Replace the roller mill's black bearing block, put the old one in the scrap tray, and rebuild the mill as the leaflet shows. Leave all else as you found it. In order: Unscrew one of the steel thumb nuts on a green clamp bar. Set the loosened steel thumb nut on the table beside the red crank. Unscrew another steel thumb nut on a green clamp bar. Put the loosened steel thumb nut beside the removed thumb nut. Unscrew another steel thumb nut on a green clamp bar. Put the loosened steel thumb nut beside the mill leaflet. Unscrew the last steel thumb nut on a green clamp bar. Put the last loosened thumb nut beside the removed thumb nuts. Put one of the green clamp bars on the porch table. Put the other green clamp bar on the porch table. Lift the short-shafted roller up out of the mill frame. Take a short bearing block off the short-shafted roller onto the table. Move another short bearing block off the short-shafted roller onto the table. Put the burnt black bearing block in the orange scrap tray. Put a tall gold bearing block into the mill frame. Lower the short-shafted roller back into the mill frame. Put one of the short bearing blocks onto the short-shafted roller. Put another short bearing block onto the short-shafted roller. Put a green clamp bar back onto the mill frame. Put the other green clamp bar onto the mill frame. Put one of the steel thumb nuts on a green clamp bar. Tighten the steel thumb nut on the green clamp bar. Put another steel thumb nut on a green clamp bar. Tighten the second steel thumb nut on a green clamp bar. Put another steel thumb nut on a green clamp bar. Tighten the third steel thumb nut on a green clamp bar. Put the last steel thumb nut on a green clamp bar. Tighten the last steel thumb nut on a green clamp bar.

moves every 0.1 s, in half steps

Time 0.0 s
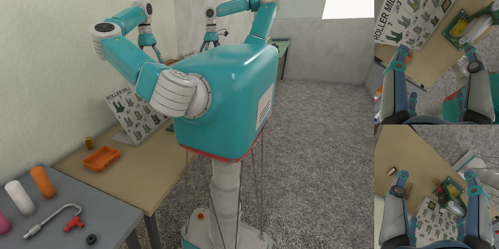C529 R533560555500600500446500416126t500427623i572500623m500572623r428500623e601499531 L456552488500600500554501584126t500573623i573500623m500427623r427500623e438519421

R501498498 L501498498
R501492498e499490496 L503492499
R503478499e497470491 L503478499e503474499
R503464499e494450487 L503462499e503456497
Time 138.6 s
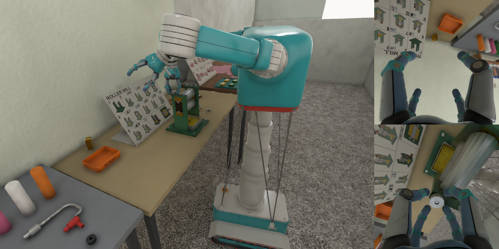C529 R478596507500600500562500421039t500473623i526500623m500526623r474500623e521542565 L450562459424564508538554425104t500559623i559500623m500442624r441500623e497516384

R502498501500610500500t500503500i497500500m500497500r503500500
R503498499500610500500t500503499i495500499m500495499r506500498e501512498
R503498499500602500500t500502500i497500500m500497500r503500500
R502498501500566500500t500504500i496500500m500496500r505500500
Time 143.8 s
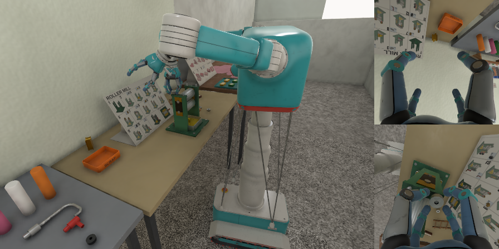C529 R478595507500600500439500579040t500473623i527500623m500526623r473500623e521540564 L450562459424564508538554425104t500559623i559500623m500442624r441500623e497516384

R501498498499608502500e499508497
R501498498499610502500
R503498499498610499500
R502496501498610499500
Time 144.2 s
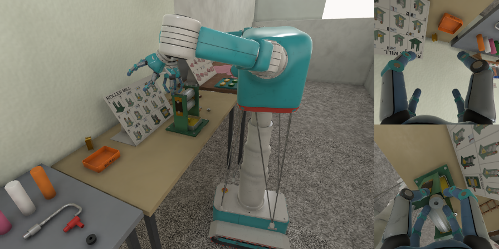C529 R478595507500600500525500597040t500473623i527500623m500526623r473500623e521541564 L450562459424564508538554425104t500559623i559500623m500442624r441500623e497516384

R502498501500610500500
R502498501500610500500
R503498499499610502500
R503498499499608502500
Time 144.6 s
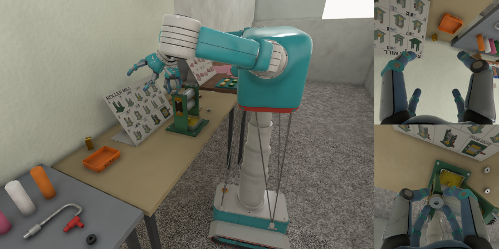C529 R478595507500600500587500549040t500473623i527500623m500526623r473500623e521541565 L450562459424564508538554425104t500559623i559500623m500442624r441500623e497516384

R503498499498610499500
R503498499498610499500
R502500501500608500500e502512501
R502498501500608500500
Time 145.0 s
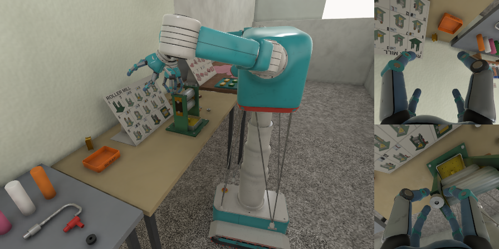C529 R478595507500600500595500470040t500473623i527500623m500526623r473500623e521542565 L450562459424564508538554425104t500559623i559500623m500442624r441500623e497516384

R501498498500608500500
R501500498500610500500
R502498501498610499500
R502498501497610501500t500503500i497500500m500497500r503500500
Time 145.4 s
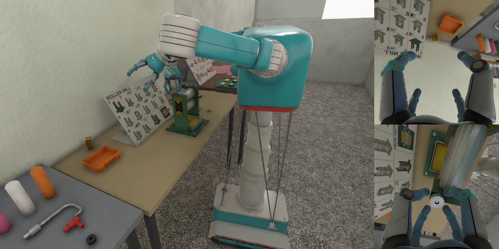C529 R478595507500600500544500410040t500473623i527500623m500526623r473500623e522543564 L450562459424564508538554425104t500559623i559500623m500442624r441500623e497516384

R502498501500608500500t500504499i495500499m500496499r506500499
R503498499500600500500t500503500i497500500m500498500r503500500
R503498499500566500500t500505500i496500500m500496500r505500500
R502498501500528500500i496500501m500497501r504500501
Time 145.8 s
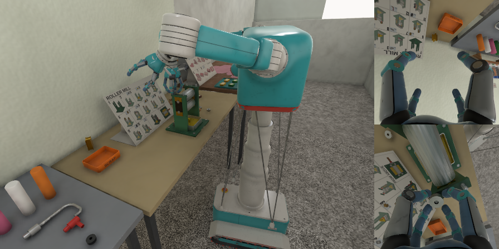C529 R478595507500600500478500402032t500478623i523500623m500523623r477500623e522544564 L450562459424564508538554425104t500559623i559500623m500442624r441500623e497516384

Rt500505500m500496500r505500500
Rt500504500i495500500m500496500r504500500
Rt500501499i497500498m500498499r503500498
Rt500505497i491500496m500492497r509500496
Rt500510495i485500492m500486493r515500492
Rt500512494i482500491m500484492r518500491
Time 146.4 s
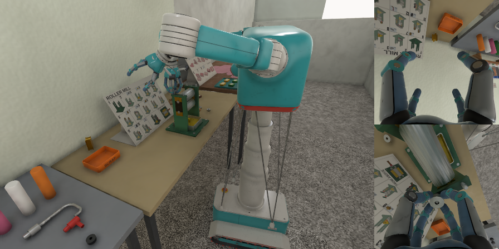C529 R478596507500600500476500403024t500482622i519500623m500519622r482500623e522544564 L450562459424564508538554425104t500559623i559500623m500442624r441500623e497516384

R503496499500478500500
R503496499500438500500i482500491m500484492
R503496499500408500500
R503496499500398500500t500511495i482500491r517500491
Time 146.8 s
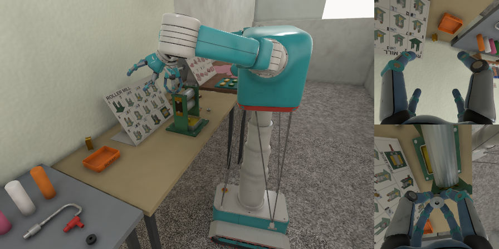C529 R478596507500600500515500401022t500482622i519500622m500518622r483500622e521543564 L450562459424564508538554425104t500559623i559500623m500442624r441500623e497516384

R503496499500398500500
R502496501501398503500
R502496501501398503500
R502496501502398501500
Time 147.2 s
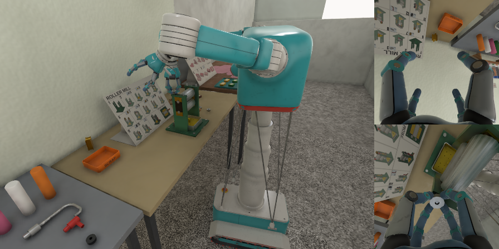C529 R478596507500600500579500438022t500483622i519500622m500518622r483500622e522542565 L450562459424564508538554425104t500559623i559500623m500442624r441500623e497516384

R502496501500398500500
R502496501500396500500
R502496501502396501500
R502496501502398501500
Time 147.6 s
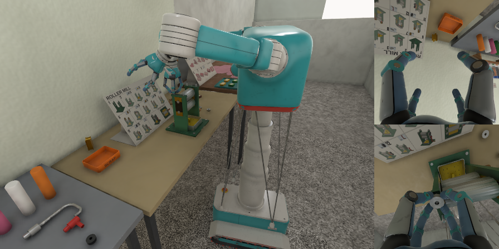C529 R478595507500600500599500510022t500483622i518500622m500518622r483500622e521541564 L450562459424564508538554425104t500559623i559500623m500442624r441500623e497516384

R502496501500398500500
R502496501500398500500
R502498501502398501500
R502498501502398501500
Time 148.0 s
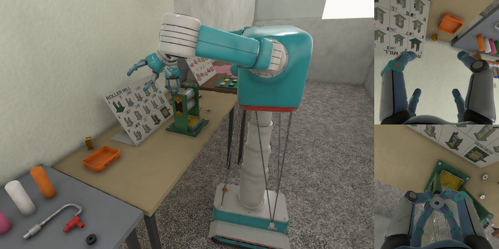C529 R478595507500600500566500575022t500483622i518500622m500518622r483500622e521540564 L450562459424564508538554425104t500559623i559500623m500442624r441500623e497516384

R500498500500396500500
R500498500500398500500e501504503
R502492501500420500500
R502482501500460500500
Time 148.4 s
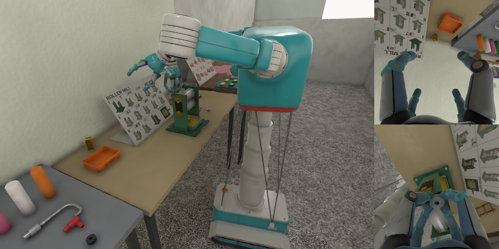C529 R478595507500600500502500600022t500482622i518500622m500518622r483500622e521541564 L450562459424564508538554425104t500559623i559500623m500442624r441500623e497516384

R500472500
R502472501
R503478499
R503490499
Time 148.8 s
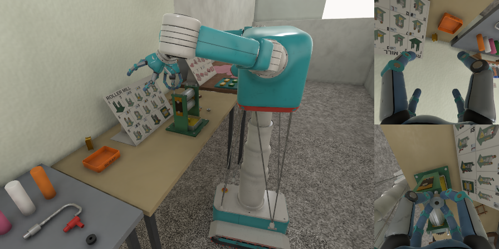C529 R478590507500600499497501600022t500482622i518500622m500518622r483500622e521538565 L450562459424564508538554425104t500559623i559500623m500442624r441500623e497516384

hold
hold
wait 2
R503500499
Rt500512494i483499491m500484492r517499491
